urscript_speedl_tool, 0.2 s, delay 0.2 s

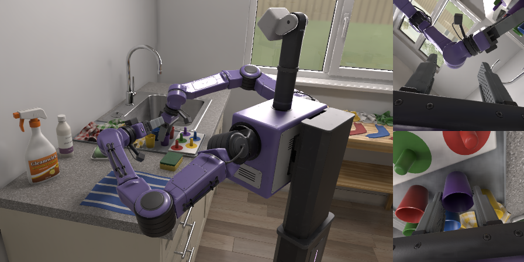R -122 596 1268, -28 96 11, -37 0 -93, 44. L -142 455 1073, 54 0 84, -75 45 48, 66. Base. Camera 1555, 2 41 91, 100 -4 0

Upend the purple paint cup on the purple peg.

speedl(in_tool([-0.010, 0.001, -0.029, 0.00, 0.00, 0.00]), a=5) # right
rq_move(144) # right
speedl(in_tool([0.000, 0.000, 0.000, 0.00, 0.00, 0.00]), a=5) # left
rq_move(76) # left
set_base([0.000, 0.000, 0.00])
